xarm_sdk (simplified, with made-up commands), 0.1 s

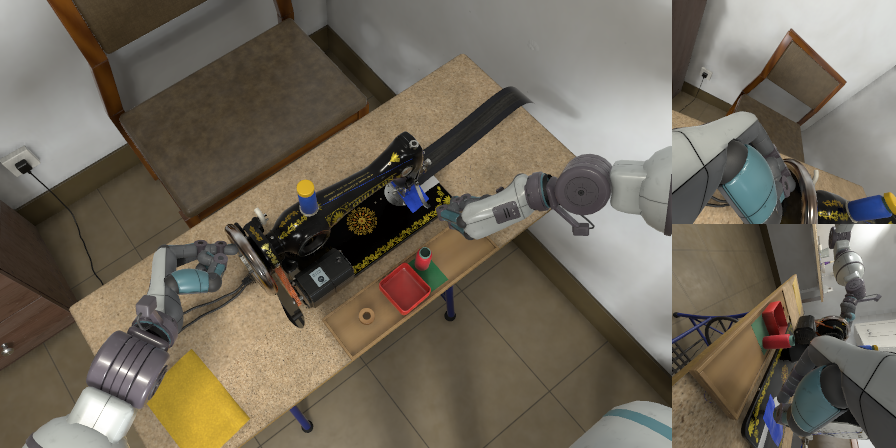R 589 -366 830, 70 0 -71, 2 100 3, 0, tips 21 46 153, 25 70 155, 9 55 92. L 719 29 945, -2 -93 -38, -95 -10 30, 0, tips 30 -54 100, 28 -48 148, 8 -54 93. Base. Camera 324 61 1800, 35 -21 -91, -59 -81 -3
right.set_servo_cartesian([588.7, -366.4, 830.1, 177.8, 44.7, 177.3])
right.set_gripper_position(0)
right.move_thumb(21.5, 46.0, 153.0)
right.move_index(24.6, 69.8, 155.4)
right.move_middle(8.6, 54.6, 92.5)
left.set_servo_cartesian([718.5, 29.5, 945.1, 141.7, -61.3, -49.1])
left.set_gripper_position(0)
left.move_thumb(29.6, -54.0, 99.9)
left.move_index(28.1, -47.6, 148.1)
left.move_middle(8.2, -54.4, 93.1)
base.move(0.0, 0.0, 0.0)

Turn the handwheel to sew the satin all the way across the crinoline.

right.set_servo_cartesian([588.9, -367.3, 829.5, 177.7, 44.7, 177.2])
right.set_gripper_position(2)
right.move_thumb(21.4, 45.9, 153.0)
right.move_index(24.6, 69.9, 155.4)
right.move_middle(8.6, 54.6, 92.6)
left.set_servo_cartesian([735.2, 23.0, 897.8, 142.0, -61.3, -49.2])
left.move_thumb(29.7, -54.6, 99.4)
left.move_index(27.2, -51.7, 150.1)
left.move_middle(8.1, -54.3, 92.9)
